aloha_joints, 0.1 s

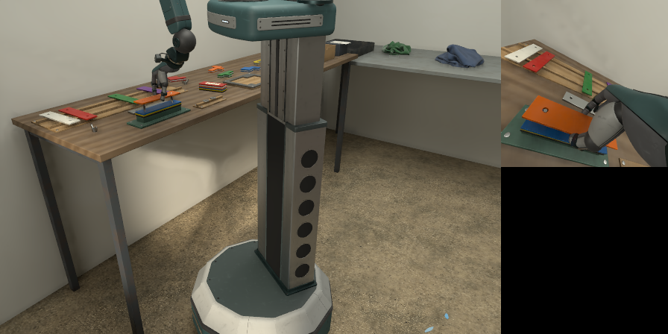R joints 62 64 134 -58 18, 260 -321 934, 21 2 -98, 24 -97 3, 27, tips 15 18 124, 15 75 125, 6 44 63. Torso joints 881. Base. Camera 521 1060 1325, -37 -81 -45, -91 41 -1
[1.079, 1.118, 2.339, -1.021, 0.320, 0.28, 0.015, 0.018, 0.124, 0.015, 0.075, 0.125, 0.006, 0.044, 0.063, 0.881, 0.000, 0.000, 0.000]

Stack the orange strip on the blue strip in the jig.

[1.079, 1.126, 2.334, -1.023, 0.320, 0.12, 0.015, 0.030, 0.122, 0.016, 0.063, 0.123, 0.006, 0.044, 0.063, 0.881, 0.000, 0.000, -0.001]
